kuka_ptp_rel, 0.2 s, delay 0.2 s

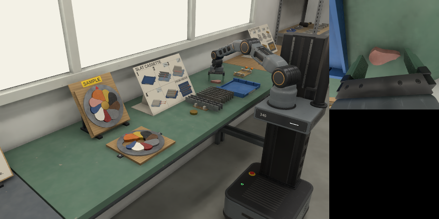R joints 111 63 54 0 62 -141, -161 -572 27, -1 -1 -100, 50 -87 0, 91. Torso joints 514. Base. Camera 1628 498 755, -68 -60 -43, -66 75 -2

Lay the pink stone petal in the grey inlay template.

GRIP(56.1)
